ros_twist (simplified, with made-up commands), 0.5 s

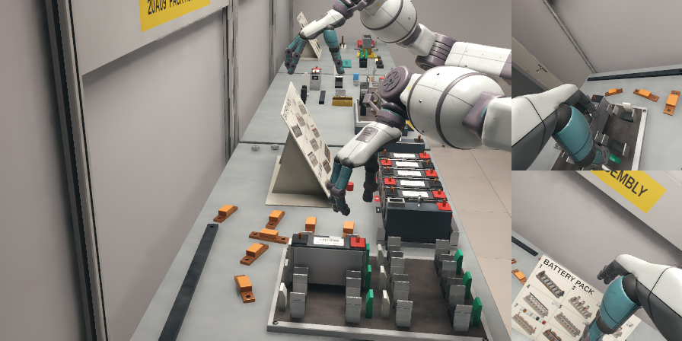R 780 -311 334, 0 0 -100, 100 0 0, 119, tips 21 -14 152, 30 130 154, 6 130 155. L 700 233 158, 0 0 -100, -73 -69 0, 65, tips 21 -15 153, 30 -100 155, 6 -100 155. Base. Camera 814 1405 660, 8 -93 -35, -100 -8 0

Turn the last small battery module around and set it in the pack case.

right_twist: {linear: {x: 0.000, y: 0.000, z: 0.000}, angular: {x: 0.00, y: 0.00, z: 0.00}}
right_gripper: {position: 0.119}
right_thumb: {thumb_x: 0.000, thumb_y: 0.000, thumb_z: 0.000}
right_index: {index_x: 0.000, index_y: 0.000, index_z: 0.000}
right_middle: {middle_x: 0.000, middle_y: 0.000, middle_z: 0.000}
left_twist: {linear: {x: 0.096, y: 0.157, z: -0.004}, angular: {x: -0.01, y: 0.00, z: 1.28}}
left_gripper: {position: 0.065}
left_thumb: {thumb_x: 0.000, thumb_y: 0.000, thumb_z: 0.000}
left_index: {index_x: 0.000, index_y: 0.000, index_z: 0.000}
left_middle: {middle_x: 0.000, middle_y: 0.000, middle_z: 0.000}
cmd_vel: {linear: {x: 0.000, y: 0.000}, angular: {z: 0.000}}
